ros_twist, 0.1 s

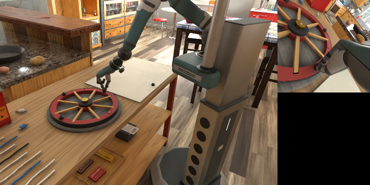R 374 471 62, 1 2 -100, 58 81 3, 0, tips 15 35 125, 17 48 124, 6 44 72. Base. Camera -560 927 617, 69 -53 -49, -58 -81 5

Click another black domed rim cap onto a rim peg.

twist: {linear: {x: 0.001, y: 0.003, z: 0.158}, angular: {x: 0.00, y: 0.00, z: 0.00}}
gripper: {position: 0.000}
thumb: {thumb_x: 0.000, thumb_y: 0.000, thumb_z: 0.000}
index: {index_x: 0.000, index_y: 0.000, index_z: 0.000}
middle: {middle_x: 0.000, middle_y: 0.000, middle_z: 0.000}
cmd_vel: {linear: {x: 0.000, y: 0.000}, angular: {z: 0.00}}
